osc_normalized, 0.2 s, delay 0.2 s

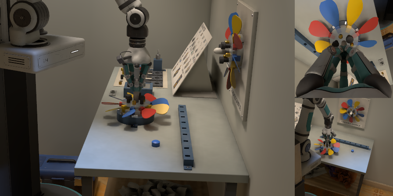R 455 100 128, 1 0 -100, -44 90 0, 4, tips 0 -11 149, 10 -4 150, 5 6 151, -6 8 150, -8 -3 151. Camera 1183 -1358 614, -40 86 -31, 90 43 3

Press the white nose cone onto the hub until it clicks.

[0.006, 0.002, 0.120, 0.000, 0.000, 0.000, 0.63, 0.000, -0.138, 0.016, 0.151, -0.048, 0.011, 0.107, 0.135, 0.019, -0.094, 0.126, 0.012, -0.158, -0.056, 0.013]
